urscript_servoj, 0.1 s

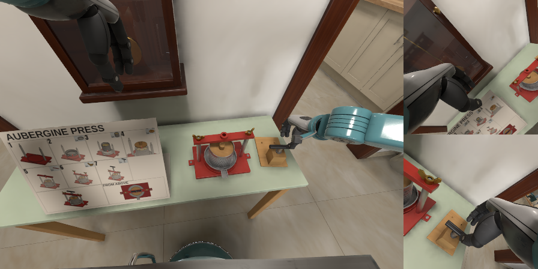R joints 91 72 -105 124 39 -57 73, 470 -313 149, 0 0 -100, 100 -6 0, 34, tips 15 22 124, 21 72 125, 4 71 125. L joints 126 39 -75 126 89 -101 86, 398 124 452, 0 0 -100, -100 0 0, 32, tips 15 -23 125, 21 -70 126, 4 -70 125. Torso joints 293. Base. Head -2 52. Camera 149 -3 601, 62 -2 -79, -4 -100 0
servoj([1.5808, 1.2604, -1.8264, 2.1596, 0.6740, -1.0002, 1.2774]) # right
rq_move(164) # right
set_thumb([0.015, 0.022, 0.124]) # right
set_index([0.021, 0.072, 0.125]) # right
set_middle([0.004, 0.071, 0.125]) # right
servoj([2.1924, 0.6869, -1.3147, 2.2053, 1.5565, -1.7650, 1.4970]) # left
rq_move(169) # left
set_thumb([0.015, -0.023, 0.125]) # left
set_index([0.021, -0.070, 0.126]) # left
set_middle([0.004, -0.070, 0.125]) # left
set_torso([0.293])
set_base([0.000, 0.000, 0.0000])
set_head([-0.0356, 0.9057])

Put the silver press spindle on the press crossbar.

servoj([1.5672, 1.2551, -1.8301, 2.1513, 0.6576, -0.9907, 1.2866]) # right
rq_move(163) # right
rq_move(170) # left
set_index([0.021, -0.071, 0.125]) # left
set_middle([0.005, -0.070, 0.125]) # left
